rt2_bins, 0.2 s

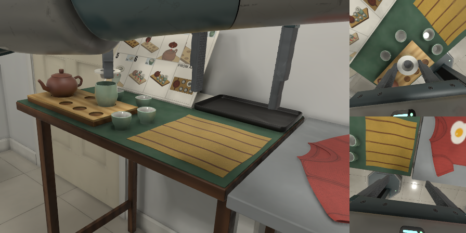R 396 -341 161, 0 0 -100, 0 -100 0, 128. L 505 87 119, 1 0 -100, -62 -78 0, 71. Base. Camera -40 -533 271, 77 54 -32, 59 -81 6

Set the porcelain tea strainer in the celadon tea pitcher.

0 128 128 128 128 128 128 0 128 129 126 128 128 128 125 128 128 128
